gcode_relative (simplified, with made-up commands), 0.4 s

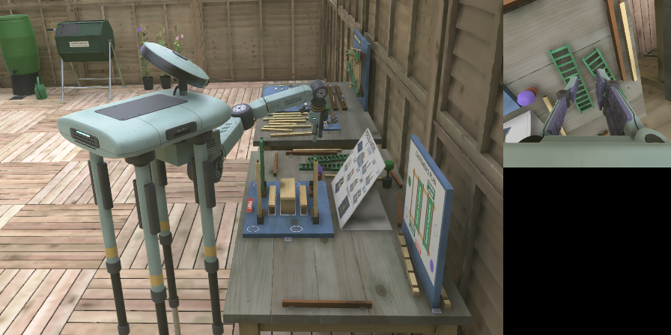R 897 -20 154, 17 18 -97, 94 27 22, 30. Base. Camera -913 -1373 962, 65 65 -39, 69 -72 -4

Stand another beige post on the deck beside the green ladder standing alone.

M100 (base) 84.2 38.2 0.1
